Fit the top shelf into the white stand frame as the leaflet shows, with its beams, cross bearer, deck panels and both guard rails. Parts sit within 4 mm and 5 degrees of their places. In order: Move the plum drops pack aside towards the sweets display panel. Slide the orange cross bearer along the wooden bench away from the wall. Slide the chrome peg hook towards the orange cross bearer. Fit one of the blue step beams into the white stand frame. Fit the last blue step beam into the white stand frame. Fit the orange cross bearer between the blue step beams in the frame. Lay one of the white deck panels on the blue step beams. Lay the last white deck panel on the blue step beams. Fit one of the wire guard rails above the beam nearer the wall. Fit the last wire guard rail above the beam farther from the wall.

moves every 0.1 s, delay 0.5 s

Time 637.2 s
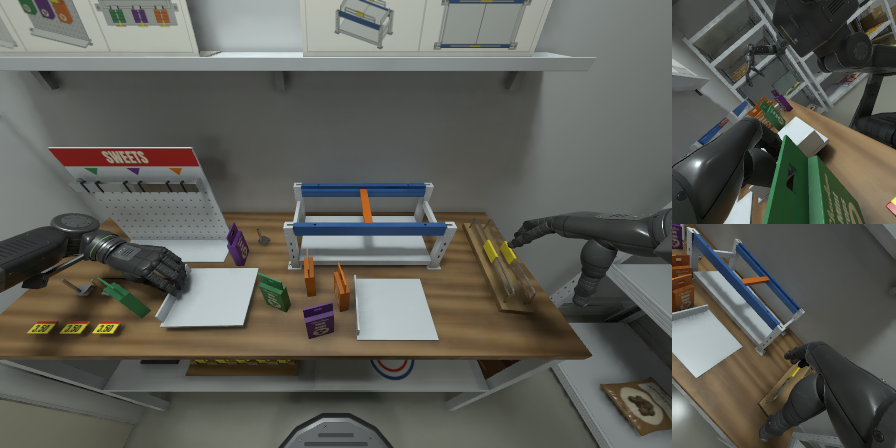C543 R587578305500600500474500597096t515488623i521606624m504606625r487607622l472604602e637555222 L404619318542590489412543519001t516461625i520444626m504447625r488450622l472449609e369560260 E500537

hold
L501488498
L500475496500499499500
L500456493501498499500
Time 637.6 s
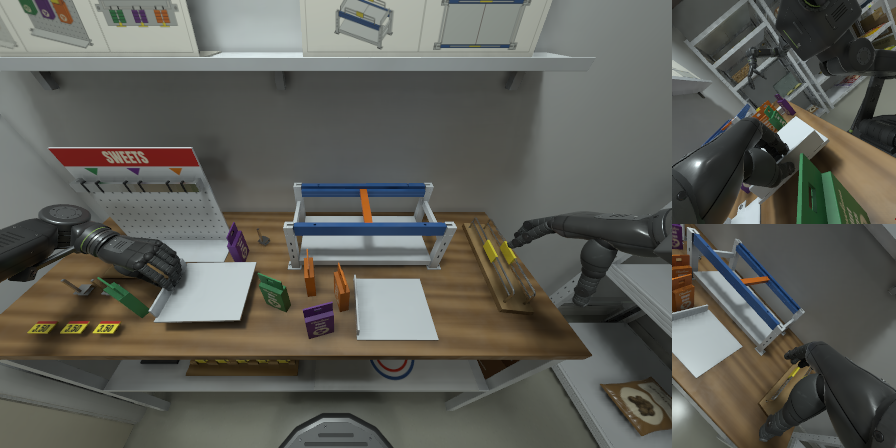C543 R587578305500600500474500597096t515488623i521606624m504606625r487607622l472604602e637555222 L404613318542590490412543519001t516461625i520444626m504447625r488450622l472450609e369559260 E500537

L500443490500497499500
L500434488500497499500l500501499
L500434488500496499500
L500433489500496499500
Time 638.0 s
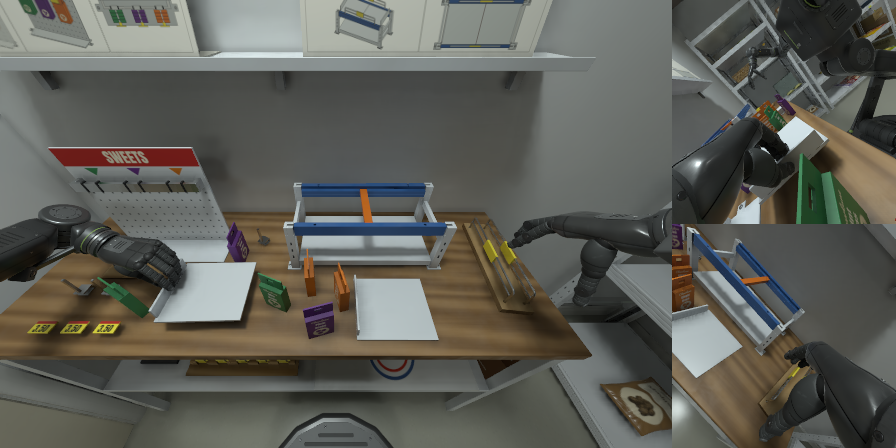C543 R587578305500600500474500597096t515488623i521606624m504606625r487607622l472604602e637555222 L404612318542590489412543518001t516462625i520444626m504447625r488450622l473450610e369559259 E500537

L500435489500496499500e497488490
L501435490500496499500e498488494
L503436491500495499500t500481493i500514494e500489497
L510444493499492499500e501492496
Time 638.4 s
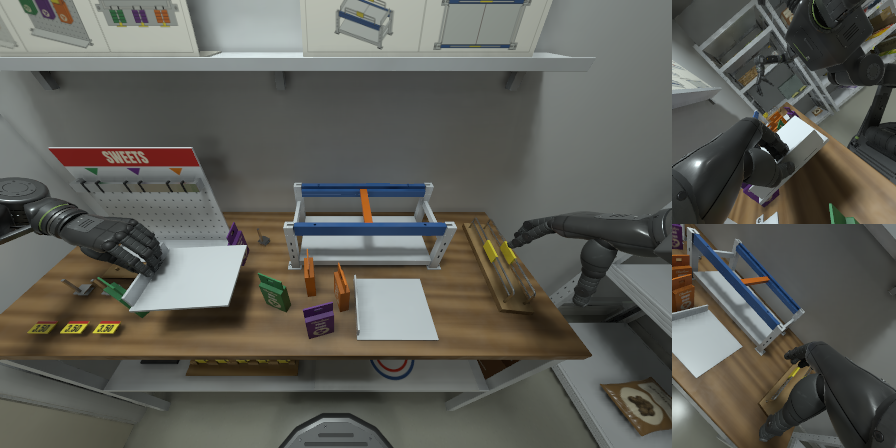C543 R587578305500600500474500597096t515488623i521606624m504606625r487607622l472604602e637555222 L404591315543590491411544515001t516461625i520444626m504447625r488450622l473450609e366555251 E500537

L518450497499487499500e500492495
L528460501500482499500e498496491
L536468505500477499500e498498487
L544476509500472499500
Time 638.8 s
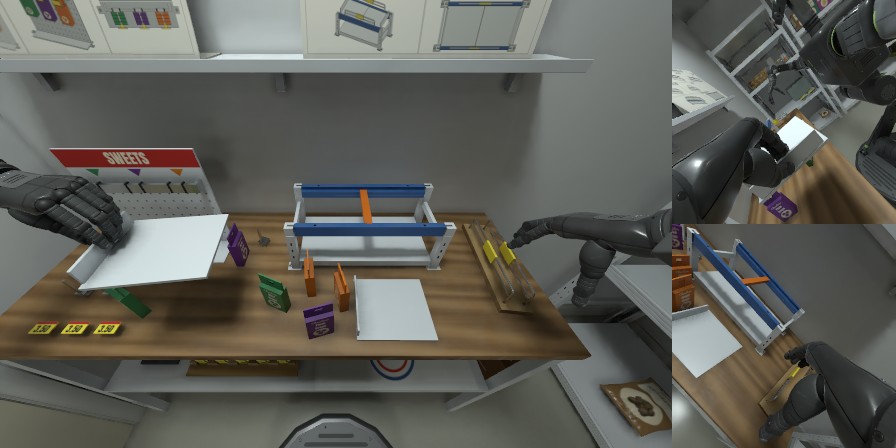C543 R587578305500600500474500597096t515488623i521606624m504606625r487607622l472604602e637555222 L404565311543590495411544510001t516461625i520444626m504447625r488450622l472450609e364551247 E500537

R499499501500501500500 L550484513500468499500
R493497505500506500500 L551489515501466500500
R485493511500513500500 L549491515501466500500
R473488519500522500500 L545493516501466499500
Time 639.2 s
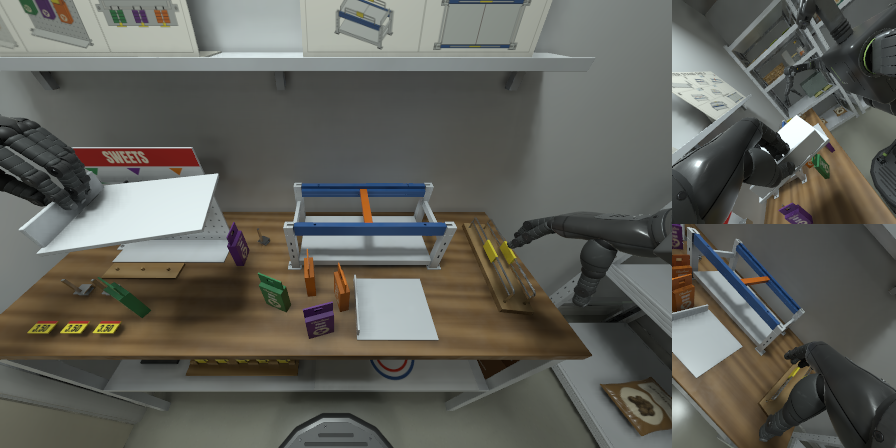C543 R587578305500600500474500597096t515488623i521606624m504606625r487607622l472604602e637555222 L410544309544590501410544495001t516462625i522444626m505447625r488450622l472450609e364547244 E500537

R464483526500530500500 L541495516501466499500
R458480530500534500500 L537498516502466499500
R457480530500535500500 L534502516502466499500e513469525
R457481529500535500500e456460579 L531509514501466500500
